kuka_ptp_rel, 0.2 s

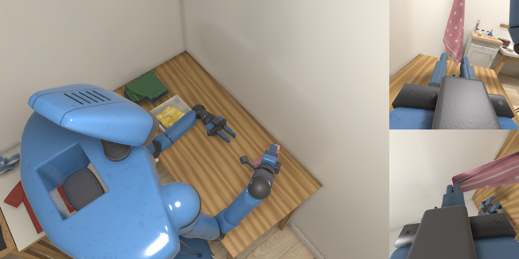R joints 14 13 142 41 -91 73, 540 -179 1228, 81 47 -34, -29 -17 -94, 2. L joints 8 11 81 94 -91 -88, 528 50 1019, 11 -99 7, -99 -11 0, 29. Torso joints 711. Base. Camera -26 -515 2378, 28 44 -85, 80 -60 -5

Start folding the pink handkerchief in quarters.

R: GRIP(4.8)
